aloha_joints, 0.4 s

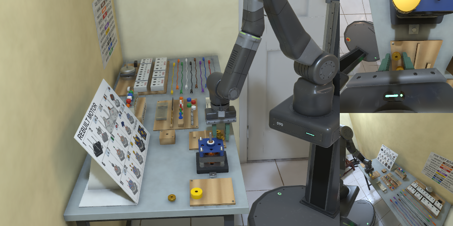R joints 21 44 110 0 26 -69, 387 -194 26, 0 0 -100, 74 -68 0, 35. Torso joints 492. Base. Camera 1355 616 826, -58 -66 -47, -71 70 -9
[0.365, 0.769, 1.925, 0.003, 0.449, -1.197, 0.31, 0.492, 0.000, 0.000, 0.000]

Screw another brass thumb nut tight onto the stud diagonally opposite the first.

[0.366, 0.770, 1.929, 0.006, 0.438, -1.201, 0.16, 0.492, 0.000, 0.000, 0.000]
